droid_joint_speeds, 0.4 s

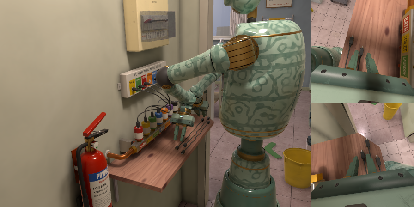R joints 56 35 -97 105 97 -139 42, 331 -259 48, -1 -59 -81, -100 1 0, 24. L joints 76 0 -124 87 113 -113 44, 332 104 47, 0 59 -81, 100 0 0, 24. Torso joints 428. Base. Camera -127 1197 615, 45 -84 -31, -89 -46 -4

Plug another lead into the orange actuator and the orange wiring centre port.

[-0.02, 0.01, 0.01, -0.01, -0.03, 0.02, -0.02, 0.79, -0.01, 0.01, 0.00, 0.00, -0.01, 0.00, -0.01, 0.79, 0.000, 0.000, 0.000, 0.000]
